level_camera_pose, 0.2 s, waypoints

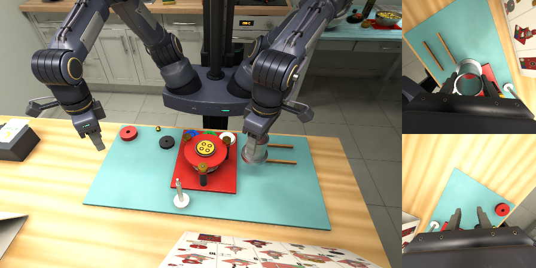R -295 452 403, 0 100 0, -48 0 88, 37. L 141 463 393, 1 100 0, -62 1 -79, 56. Base. Camera 1495, -2 73 68, 100 3 0
R426613351500600500452500588037 L535616348501600500438501421056 B500500500

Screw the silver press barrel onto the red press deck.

L508611356500600500496500400042
